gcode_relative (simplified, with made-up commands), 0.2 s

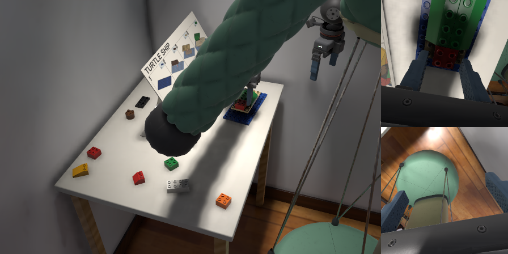R 320 -225 852, 0 0 -100, -1 -100 0, 110. L 491 -10 766, -1 0 -100, -96 -29 0, 45. Base. Camera -154 839 1548, 56 -52 -65, -71 -70 -5

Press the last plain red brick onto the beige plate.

T1 G91 G1 X0.1 Y-0.4 Z-0.2
T2 G91 G1 X3.2 Y28.3 Z23.5 A0.0 B0.0 C3.8 S53.2
